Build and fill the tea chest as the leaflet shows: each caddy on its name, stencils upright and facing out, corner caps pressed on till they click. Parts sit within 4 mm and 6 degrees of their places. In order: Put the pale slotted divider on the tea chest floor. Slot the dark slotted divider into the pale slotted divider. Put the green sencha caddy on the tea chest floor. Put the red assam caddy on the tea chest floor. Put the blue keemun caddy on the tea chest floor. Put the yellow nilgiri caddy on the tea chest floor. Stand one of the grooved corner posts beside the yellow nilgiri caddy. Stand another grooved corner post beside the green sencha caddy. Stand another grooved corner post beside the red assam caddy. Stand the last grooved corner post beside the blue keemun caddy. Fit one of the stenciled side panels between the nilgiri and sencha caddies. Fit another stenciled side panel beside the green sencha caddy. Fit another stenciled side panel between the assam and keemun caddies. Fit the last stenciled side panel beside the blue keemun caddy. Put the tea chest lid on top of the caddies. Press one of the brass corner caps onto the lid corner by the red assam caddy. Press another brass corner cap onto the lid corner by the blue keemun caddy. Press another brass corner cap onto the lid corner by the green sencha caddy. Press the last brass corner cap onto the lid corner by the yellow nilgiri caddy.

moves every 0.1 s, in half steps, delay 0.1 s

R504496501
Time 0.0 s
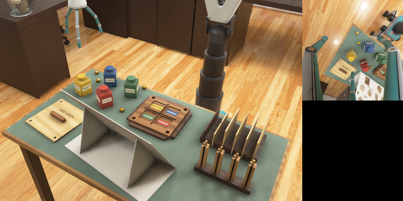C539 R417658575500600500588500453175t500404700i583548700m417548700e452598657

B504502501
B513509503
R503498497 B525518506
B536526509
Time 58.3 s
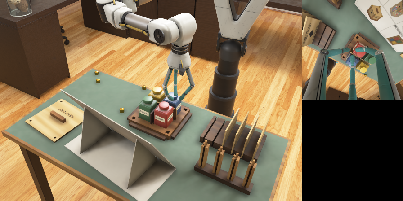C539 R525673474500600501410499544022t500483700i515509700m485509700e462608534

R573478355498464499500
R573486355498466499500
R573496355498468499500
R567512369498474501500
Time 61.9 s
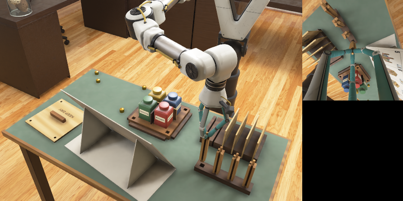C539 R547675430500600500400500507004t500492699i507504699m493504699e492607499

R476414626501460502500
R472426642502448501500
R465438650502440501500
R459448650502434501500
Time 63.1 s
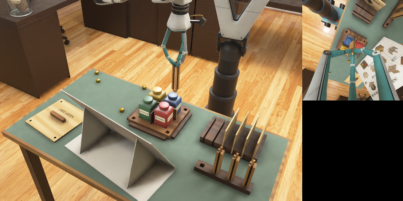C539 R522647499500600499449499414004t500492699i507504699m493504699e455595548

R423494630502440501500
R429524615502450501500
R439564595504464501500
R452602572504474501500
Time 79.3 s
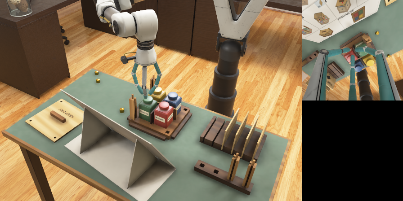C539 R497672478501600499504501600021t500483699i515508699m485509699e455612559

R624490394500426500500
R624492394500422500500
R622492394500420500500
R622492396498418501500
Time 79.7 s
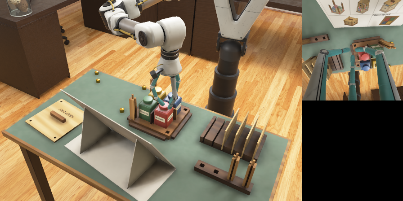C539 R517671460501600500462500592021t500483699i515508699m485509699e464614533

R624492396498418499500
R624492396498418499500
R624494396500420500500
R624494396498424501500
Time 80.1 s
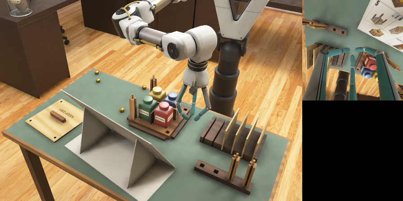C539 R538670442501600501424500565021t500483699i515508699m485509699e479612512

R622494396498428501500
R621498398498436501500
R616506400498444499500
R602522415498456499500
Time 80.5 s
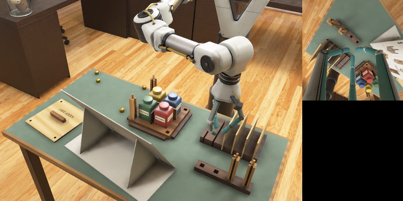C539 R558670424500600501404500529021t500483699i515508699m485509699e499608494

R580532433498468499500
R551542461496482501500
R526540481
R510528495
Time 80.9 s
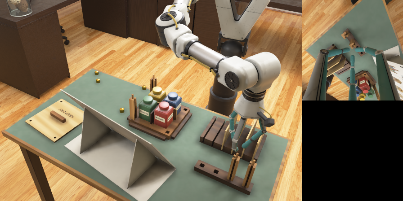C539 R570675414500600501401500511021t500483699i515508699m485509699e518606486

R502512499498500499500
hold
hold
hold
hold
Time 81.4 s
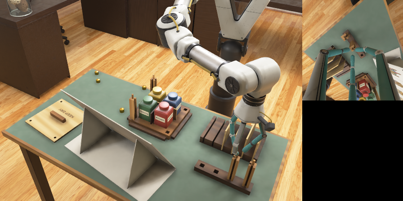C539 R571678413500600500401500511021t500483699i515508699m485509699e519608486

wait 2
R503516503
R503532503t500502500i499499500m502499500
R503542503t500505500i497498500m504498500
R502538501
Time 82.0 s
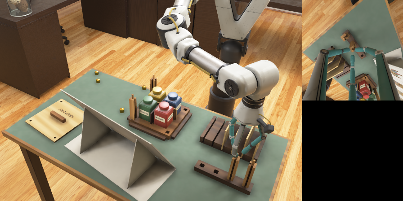C539 R571681413500600500401500511020t500484699i514508699m486508699e519609486

R502524501t500505500i497498500m504498500
Rt500504500i497498500m504498500
Ri497498500m503498500
Ri498499499m502499499
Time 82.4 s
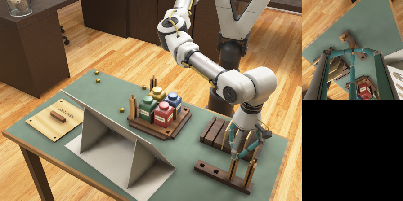C539 R571685413500600500401500511008t500490699i510505699m491505699e519611486

Rt500506498i493496497m507496497
Rt500508497i491495496m509495496
Ri492496497
Rt500506498
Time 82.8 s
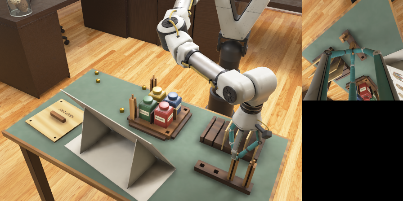C539 R571685413500600500401500511004t500493699i508504698m493504698e519612486

R504486501t500505498
R504466501i492496497
R495446509500504500500
R483436524500510500500
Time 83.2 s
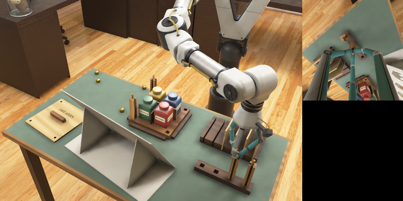C539 R571683413500600500401500511004t500493698i508505698m493504698e519611486

R459440548500526500500e433494524
R432450576500546500500
R409462599500570500500
R397474612502588501500
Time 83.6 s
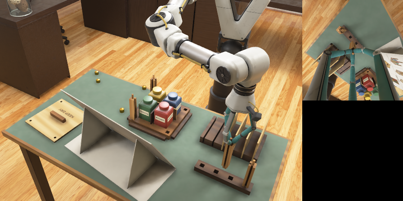C539 R563673421500600499404500528004t500493698i508505698m493504698e509609489

R393482619502600499500
R393486619502608499500e380514597
R393488619502612499500e385500602
R393490619504612501500e391496610
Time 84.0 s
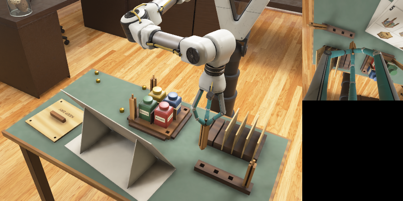C539 R545670440500600499434501575004t500493698i508505698m493504698e487612504

R395494619504606501500
R397500618502598501500
R407512604502580501500
R423526586502558501500
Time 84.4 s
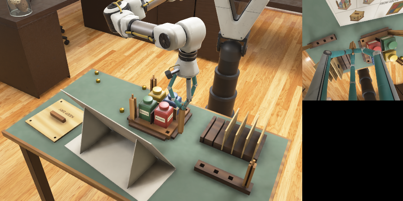C539 R526670460500600499489501599004t500493698i508505698m493504698e470612523

R450538558502536501500
R474544532
R492540512502506501500
hold
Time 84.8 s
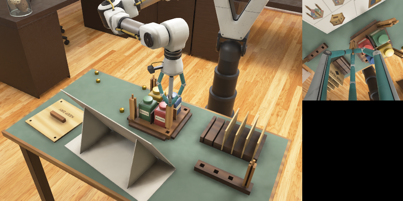C539 R517676470500600499510501599004t500493698i508505698m493504698e462614538

R504510501502500501500
R504500501
hold
hold
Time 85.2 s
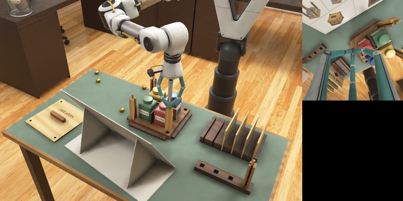C539 R517679470500600500510500599004t500493698i508505698m493504698e462616538

hold
hold
hold
R502500501
R501504502500504500500
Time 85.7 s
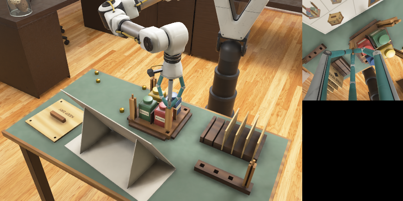C539 R517679470500600500510500599004t500493698i508505698m493504698e462616538

R501508504500506500500
R501510504500508500500
R501512504
R501514502
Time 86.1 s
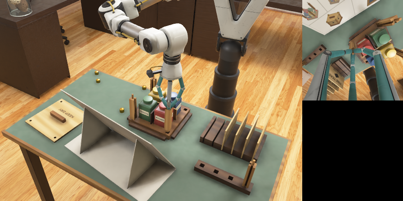C539 R517680470500600500513500599004t500493698i508505698m493504698e462616539

R501514502
R504512501
R504512499t500504499i491496497m509496497
R504512499
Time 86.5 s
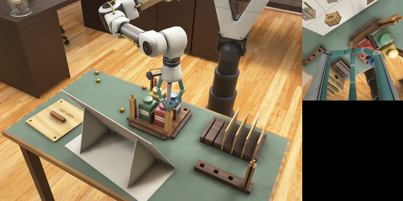C539 R517683470500600500514500599004t500493698i508505698m493504698e462617539

R503512497502500501500
R502508499
R502504499
hold
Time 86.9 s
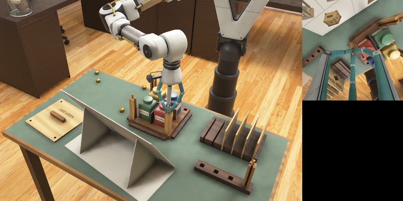C539 R517685470500600501514499599004t500492699i508504698m494504698e463618539

hold
Rt500503499i494497498m505497498
Rt500501500i499499500m501499500
Rt500499500i501500500m499500500
Rt500498500i501501500m499501500
Rt500498500i501501500m498501500
Rt500498500i502501500m498501500
Rt500498500m498501500
Rt500497500i501501500m498501500
R502490501t500495500i503502500m496502500
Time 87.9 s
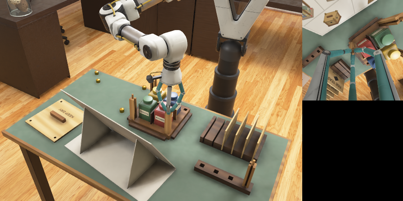C539 R517685470500600501514499599011t500489699i511506699m490506699e463618539

R502472501t500495501i503502501m496502501
R507452498500498500500i503502501m496502501
R518440487500494500500
R538438469500484500500
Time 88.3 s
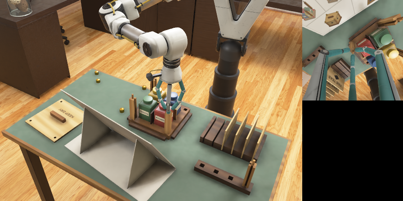C539 R517682470500600501514499599020t500483700i514508699m486508700e463617538

R565446440500468500500
R591458416500452500500
R607472398500434500500
R614482394500422500500
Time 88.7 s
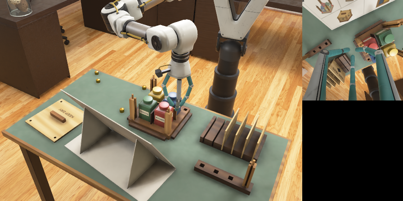C539 R525673462500600501499499600021t500483700i515508700m485509700e468614526

R617488392498412499500
R617490392498406499500
R617492392496404499500
R617490392496402499500
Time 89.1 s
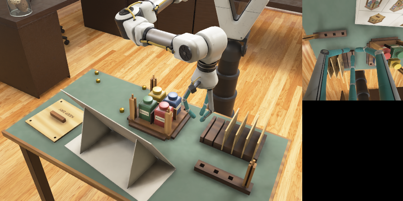C539 R544671443500600502453498588021t500483700i515508700m485509700e484611506

R615490392496404499500
R615492392496408499500
R615498392498416499500
R611506397498426499500
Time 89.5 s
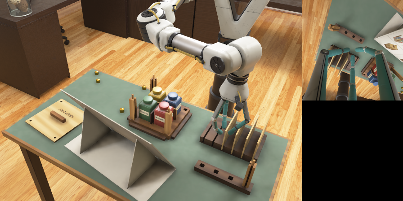C539 R563670425500600501413499550021t500483700i515508700m485509700e505606491

R596520411496442499500
R574532432496460499500
R546542457496478501500
R523540479
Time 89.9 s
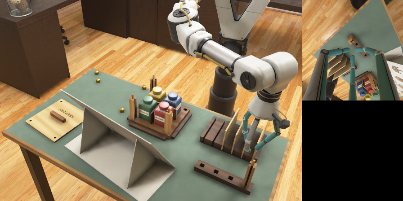C539 R580672409500600501401500515021t500483700i515508700m485509700e529602482

R508528494
hold
hold
hold
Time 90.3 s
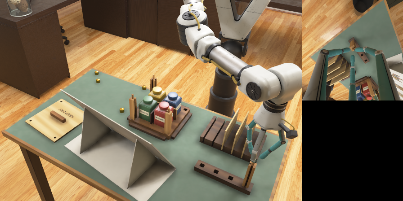C539 R583678406500600500401499511021t500483700i515508700m485509700e535604481

hold
hold
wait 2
R502516501
R502532501t500504500i497499500m503498500
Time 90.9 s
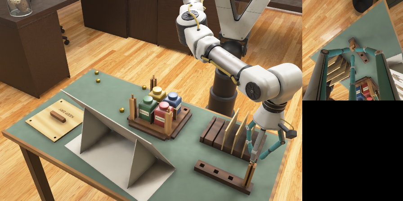C539 R583678406500600500401500511021t500483700i515508700m485509700e534604482

R501542502t500506500i496497500m505497500
R501536502t500506500i496497500
R501524502t500504500i496497500m505497500
Rt500504498i495498498m505497498
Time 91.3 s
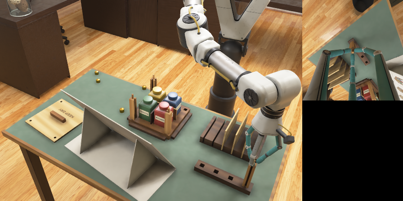C539 R582684406500600500401500511011t500489700i511506700m489506700e535607482

Rt500508497i490495496m510494496
Rt500501500i499500500m501500500
Rt500502499i497499499m503498499
Rt500506498i492495497m508495497
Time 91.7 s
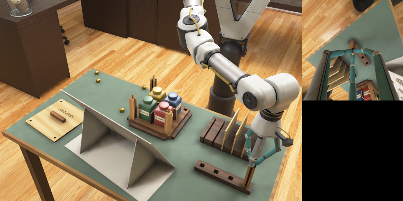C539 R582686406500600500401500511005t500492699i508505699m493504699e535607482

Ri491495496m509494496
hold
R503486503
R503464503
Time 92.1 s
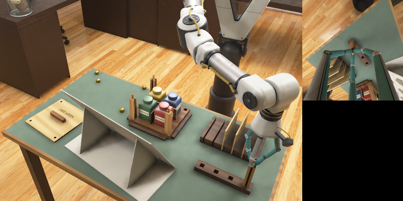C539 R582685406500600500401500511004t500492699i508504698m493504699e535607482

R495444511i492496497
R482434528
R458440559
R436450592
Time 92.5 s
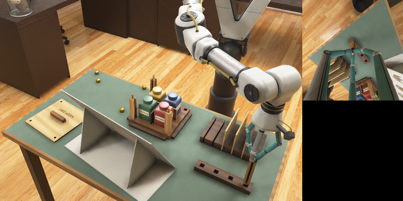C539 R582679407500600500401500511004t500492699i508504698m493504699e532604482

R419466620e350518552
R414478638
R416486646
R419490649
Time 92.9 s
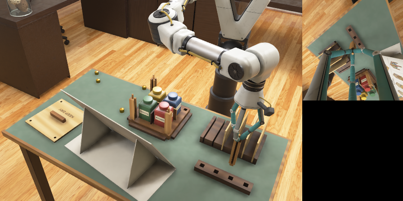C539 R570672424500600498401500511004t500492699i508504698m493504699e508606489

R425492651
R430492655
R438492657
R444492659
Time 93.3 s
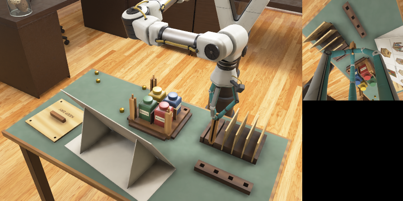C539 R556670449500600498401500511004t500492699i508504698m493504699e486608504

R449494660
R453492661
R459496663
R465502663
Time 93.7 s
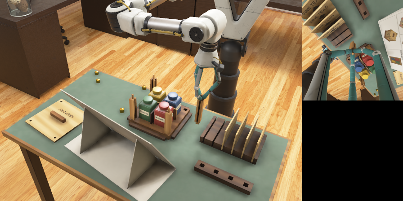C539 R546669475500600498401500511004t500492699i508504698m493504699e471609520

R473514650
R482528626
R489540588
R496548549
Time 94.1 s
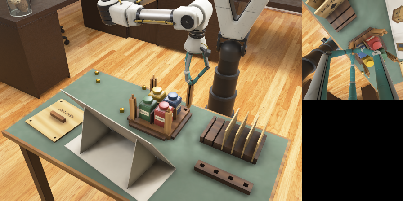C539 R540671501500600499401500511004t500492699i508504698m493504699e461610537

R500540521502498499500
R503526505
hold
R504500501
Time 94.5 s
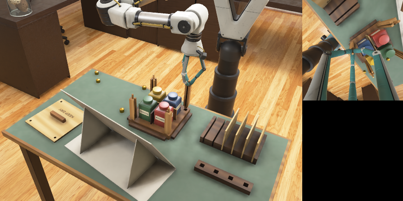C539 R539678507500600500401500510004t500492699i508504698m493504699e460613543

hold
hold
hold
hold
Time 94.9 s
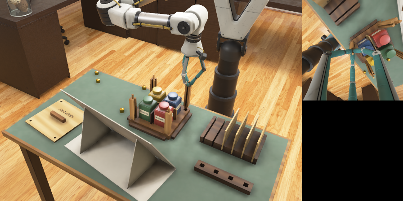C539 R540679507500600500401500510004t500492699i508504698m493504699e460614543

hold
R502500501499504502500
R502506501499510502500m509496496
R500510500500516500500
R499512502500516500500
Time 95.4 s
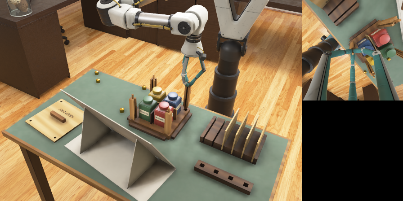C539 R539679507500600500401500513004t500492699i508504699m493504699e460614543

R499512502500512500500
R501512502
R504512501
R502512499
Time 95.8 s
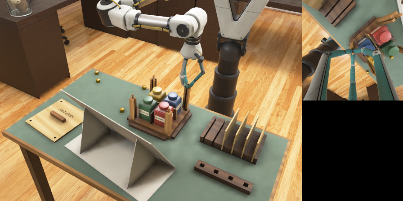C539 R539682507500600500402500520003t500492699i508504699m493504698e460615544

R502514499
R502496501m507495498
R501496502
hold
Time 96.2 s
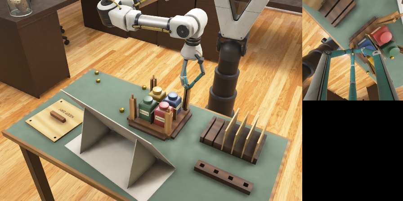C539 R539682507500600500402500520004t500492699i508504698m493504698e460616545

R503498503
hold
hold
R504490501
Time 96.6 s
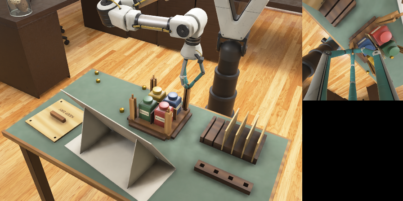C539 R539682507500600500402500520004t500492699i508504698m493504699e460615545

R504482501
R504482501
hold
hold
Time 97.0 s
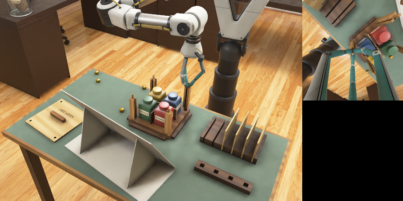C539 R539680507500600500402500520004t500492699i508504698m493504699e460615544

hold
hold
R502498501
hold
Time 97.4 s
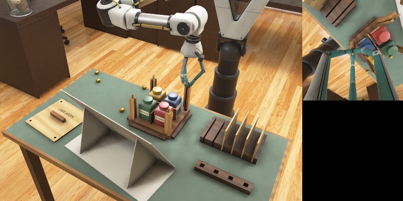C539 R539680507500600500402500520004t500492699i508504698m493504699e460615544

hold
R503500503500502500500
R503504505500504500500
R503508505500506500500
R503510505
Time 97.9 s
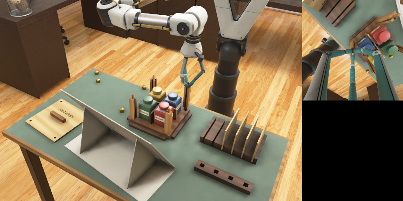C539 R539680507500600500402500521004t500492699i508504698m493504699e459615544

R501512502
R502512501
R502514499502500501500
R503512497
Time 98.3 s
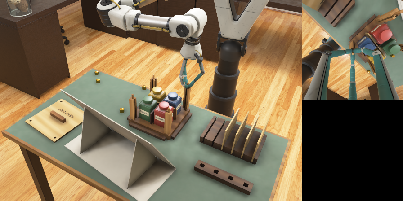C539 R539682508500600500403500522004t500492699i508504698m493504699e459616545

R504512495504500499500
R502512494504500499500
hold
R502504499
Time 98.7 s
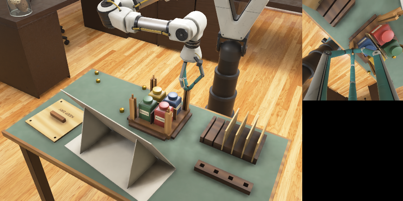C539 R539685507500600502403500522004t500492699i508504698m493504699e460617545

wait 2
Rt500503499i496497499m504497498
Rt500501500i499500500m501500500
Rt500499500i501500500m499500500
Rt500498500i501501500m499501500
Rt500498500i502501500m498501500
Rt500497500i502501500m498501500
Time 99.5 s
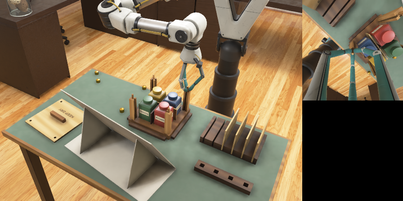C539 R539685507501600503403500522009t500489699i510505699m491505699e460617545

Ri502501500m497502500
Rt500498500
R504488501t500496500i504502500m496502500
R504466501t500494500i505503500m495503500
R510448495
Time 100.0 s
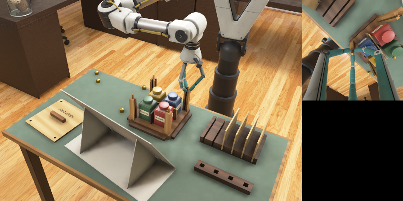C539 R539685507501600503403500522017t500485699i513507699m487508699e460617545

R525440480500502500500
R548448456500508500500
R578464425499516502500
R604484401499522502500
